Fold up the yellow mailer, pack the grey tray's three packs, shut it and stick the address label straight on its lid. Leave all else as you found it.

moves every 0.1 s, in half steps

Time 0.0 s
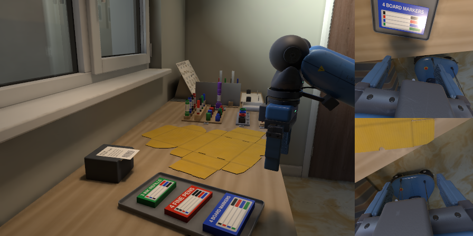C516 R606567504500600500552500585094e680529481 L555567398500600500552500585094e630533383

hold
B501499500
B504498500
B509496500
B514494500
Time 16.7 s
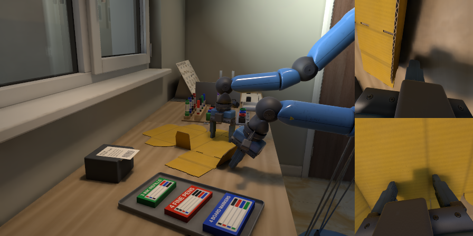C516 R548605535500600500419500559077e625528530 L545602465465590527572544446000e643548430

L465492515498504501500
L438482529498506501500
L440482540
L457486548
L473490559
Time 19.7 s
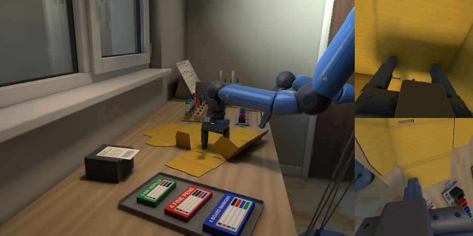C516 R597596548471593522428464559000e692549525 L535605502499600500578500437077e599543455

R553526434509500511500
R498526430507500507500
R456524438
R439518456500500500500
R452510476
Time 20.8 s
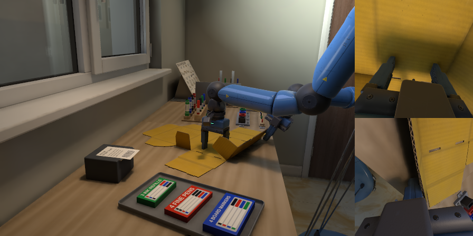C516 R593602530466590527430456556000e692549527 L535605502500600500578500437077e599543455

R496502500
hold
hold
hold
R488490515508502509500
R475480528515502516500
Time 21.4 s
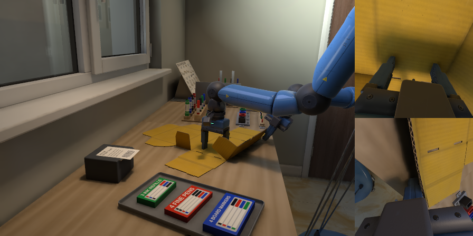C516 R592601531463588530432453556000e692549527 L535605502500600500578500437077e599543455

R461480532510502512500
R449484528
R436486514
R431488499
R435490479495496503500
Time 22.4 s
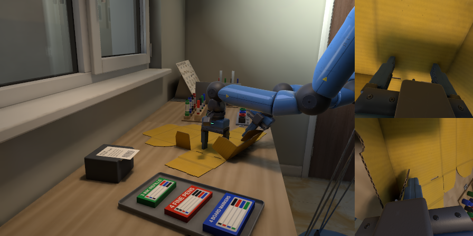C516 R569598522449583522435446554000e677549524 L535605502500600500578500437077e599543455

R491518451493496504500
R475504457495498503500
R465490463
R465480477496502498500
R462478522484518489500
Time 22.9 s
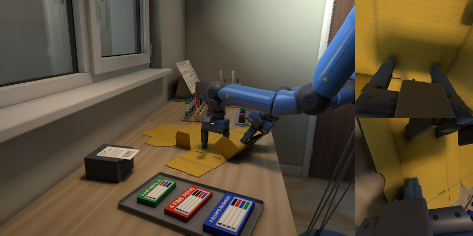C516 R563598511447583517436447555000e671549522 L535605502500600500578500437077e599543455

R460484568469536481500
R469488593462548477500
R481492602461554475500
R496494602463560476500
R505496601466566476500
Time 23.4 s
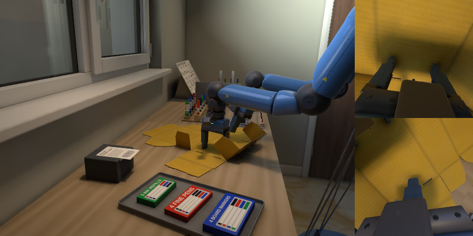C516 R557594532468594507458479588000e654544527 L535605502500600500578500437077e599543455

R509500601473570477500
R511502604480572475500
R509506605487576475500
R506512603492578476500
R497532589495580482500
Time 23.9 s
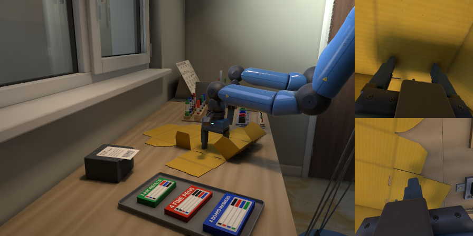C516 R560595563494600500531502595000e639537539 L535605502500600500578500437077e599543455

R486546572497578488500
R489534542501548494500
R494512513502516499500
hold
hold
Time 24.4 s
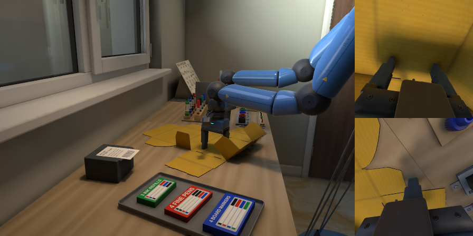C516 R559601573500600500564500577000e632531545 L535605502500600500578500437077e599543455

hold
hold
R496502500
hold
R496502500
hold
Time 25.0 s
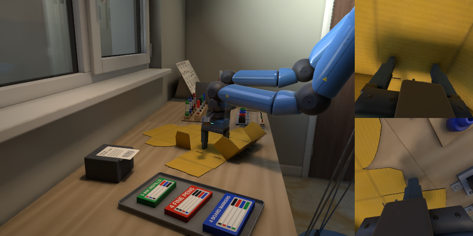C516 R558601573500600500564500577000e632531545 L535605502500600500578500437077e599543455

hold
hold
R496520498
R492536495
R490526492
R489508490
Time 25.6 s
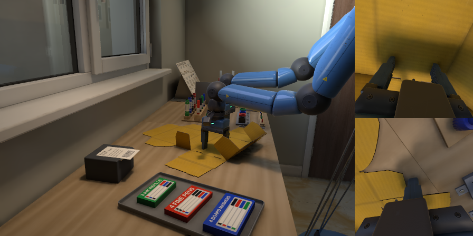C516 R558605572500600500564500577000e630529545 L535605502500600500578500437077e599543455

R487506487
R486506485
R488502489490500506500
R490498492481500514500
R493494493471498525500
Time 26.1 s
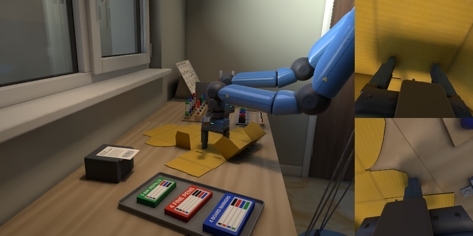C516 R556605570495600494564508577000e631530546 L535605502500600500578500437077e599543455

R492488491463500531500
R491484489459500533500
R490478488459500533500
R485474484463500531500
R482472478468500527500
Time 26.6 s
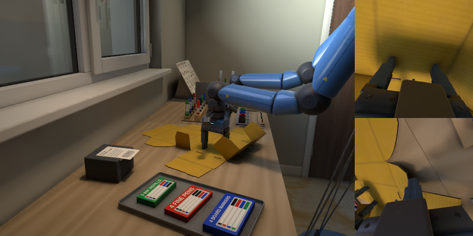C516 R554600569468586461555550566000e641534552 L535605502500600500578500437078e599543455

R476472470477498519500
R470474464
R466476460506500494500
R464478461520500483500
R465488463530500476500
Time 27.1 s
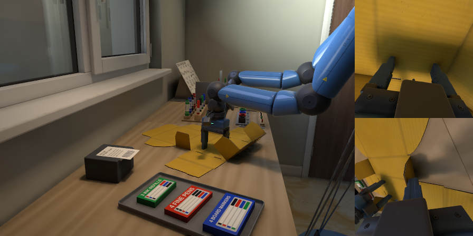C516 R547592559466584458554554565000e638534549 L535605502500600500578500437078e599543455

R466500465534500471500
R468510464532500473500
R467518462530500476500
R469528465523500481500
R472534470518500484500
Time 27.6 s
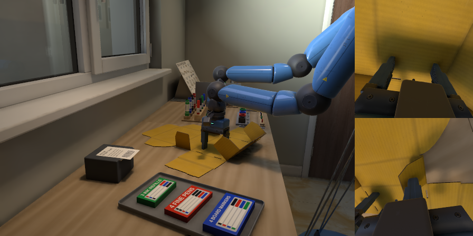C516 R540594550486598483562522576000e622524540 L535605502500600500578500437078e599543455

R479540478521500489500
R484532486522500493510
R490482495514500491500
R490426504503500489522
R495404515502500492500
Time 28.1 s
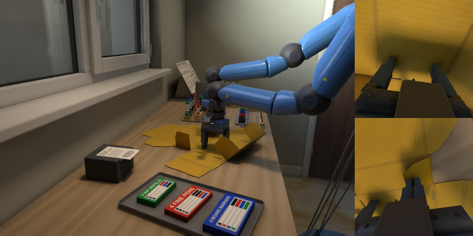C516 R535593546497600499563503577013e613515536 L535605502500600500578500437078e599543455

R504412528505500497517
R521452555507500503500
R533492579506500506500
R525506558505500504500
R507504522
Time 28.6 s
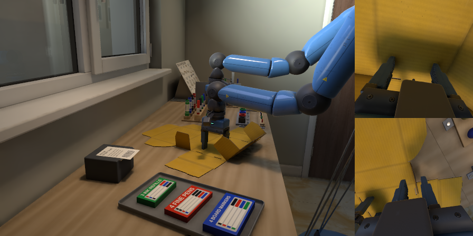C516 R540581559495600504563500577030e621523540 L535605502500600500578500437078e599543455

hold
hold
R499528503500500500497
R502554506
R498564501
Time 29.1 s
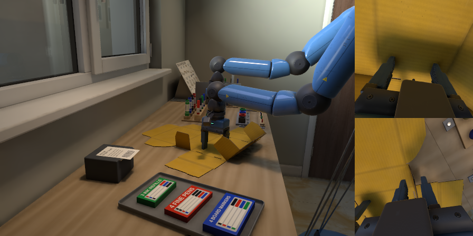C516 R541587560495600505563500577030e621523540 L535605502500600500578500437078e599543455

R491558494
R488544489500500500497
R486526490
R492514495498500501497
hold
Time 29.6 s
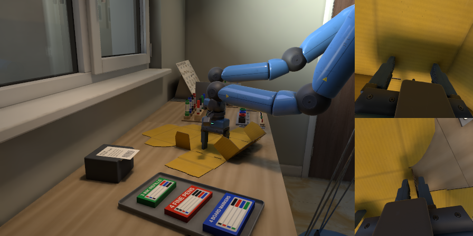C516 R539597558495600504563500577021e618519540 L535605502500600500578500437078e599543455

R498502501500500500497
hold
R497502502500500500497
R497502502
R498502501500500500497
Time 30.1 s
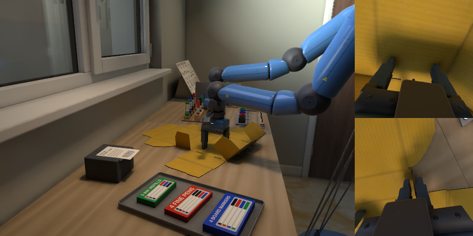C516 R539597558494600504563500577015e618519540 L535605502500600500578500437078e599543455

hold
R498502501499500498497
hold
R497502502500500500497
hold
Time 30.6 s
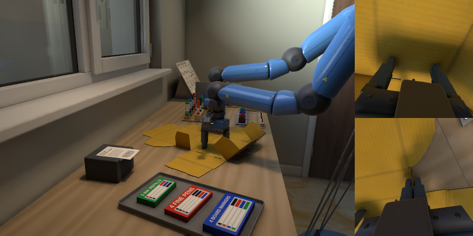C516 R539597558495600504563500578007e618519540 L535605502500600500578500437078e599543455

hold
hold
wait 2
R502496496
R511490491504502502500
R520482483505500504500
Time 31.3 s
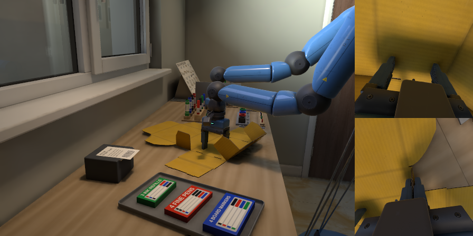C516 R540595557492600506563500577007e621523538 L535605502500600500577500437078e599543455

R527480476502500503500
R533482470502500503500
R537486465505500504500
R541496460505498504500
R543504459504498502500
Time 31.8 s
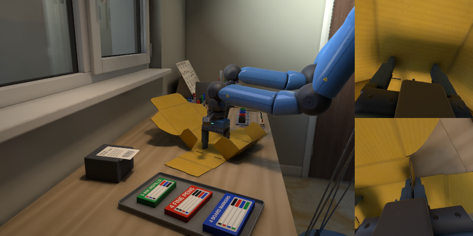C516 R550592549486598512564500577008e636535533 L535605502500600500576500436078e600543455

R541514460502498503500
R539522464502498503500
R535530469503498501500
R530536472503498501500
R522538479503498501500
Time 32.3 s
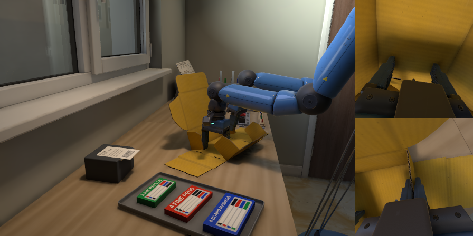C516 R559596541480597516564500577007e649542528 L536605502500600500576500435078e599543455

R518538487 L501514497500496500496
R508532495499498498500 L501482497
L501444494500496500493
L500418493
L509418485504498502500
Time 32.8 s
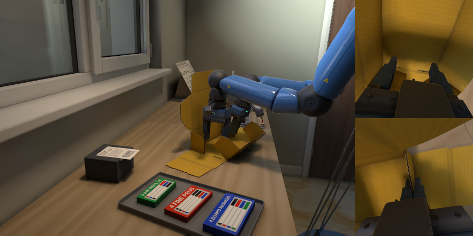C516 R560599540479596517563500578006e652544527 L536592500499600500578501437070e600544454

L523428469510500505500
L532442454514500508500
L537450446515500509500
L532460442517500508500
L501490442513500506500
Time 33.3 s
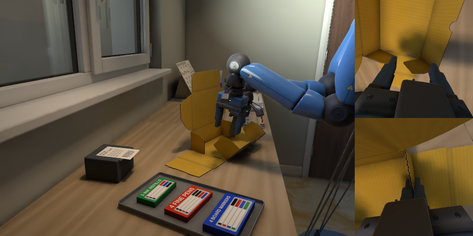C516 R560599540479596517563500578006e652544527 L544578487492599514577516438070e613548443

L471520447
L469528470
L478520499500502500500
L474510519
L466506529
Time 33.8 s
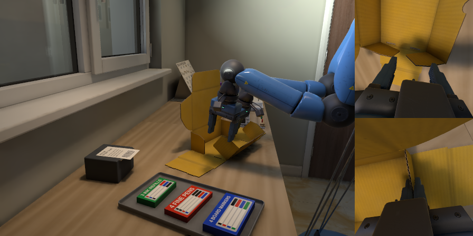C516 R560599540479596517563500578006e652544527 L537583483491598516576517438070e612548442

L463508531
L464512530
L466520529
L469526526499498498500
L482526516489498486500
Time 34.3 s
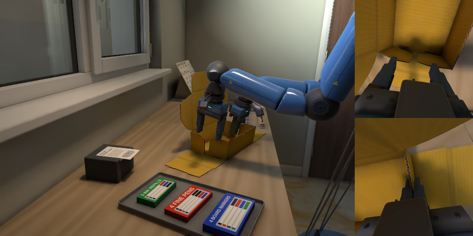C516 R560599540479596517563500578007e652544527 L528585491494599513577513438071e601545447

L493524507480500475500
L496528505485500484500
L497530502495500496488
hold
L500528500
